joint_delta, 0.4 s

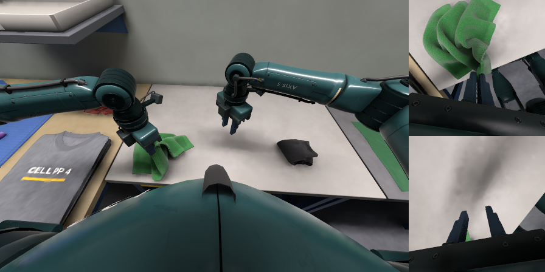R joints 83 24 -87 95 -97 91 -56, 455 -58 911, 1 0 -100, -80 -61 0, 34. L joints 82 55 -85 132 85 -92 39, 331 184 929, 0 0 -100, -61 -79 0, 4. Torso joints 379. Base. Head 4 52. Camera 104 5 1300, 61 4 -79, 7 -100 0

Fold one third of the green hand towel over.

R495461495477493495516500 L504546502512508504298499 T499 B500500500 E499500
